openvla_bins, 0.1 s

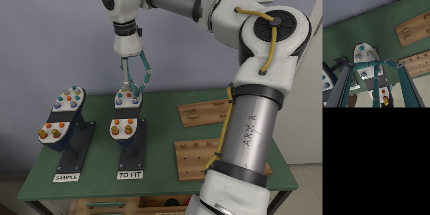R -84 -57 675, 6 73 68, 68 47 -56, 0, tips 0 -5 199, 6 3 200, -5 3 199. Base. Camera 590, -6 -74 -67

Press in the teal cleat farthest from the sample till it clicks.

128 128 128 128 128 128 0 128 128 128 128 128 128 128 128 128 128 128 128
